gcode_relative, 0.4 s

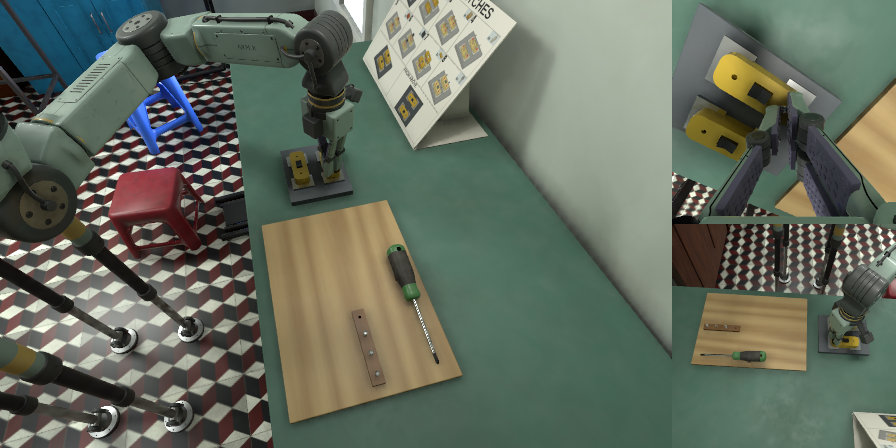R 685 156 55, 0 0 -100, 65 -76 0, 6. Camera 651 -358 552, 5 58 -81, 99 -11 -2

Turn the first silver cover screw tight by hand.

G91 G1 X-0.3 Y-0.1 Z0.0 A-0.1 B0.0 C-0.2 S20.9
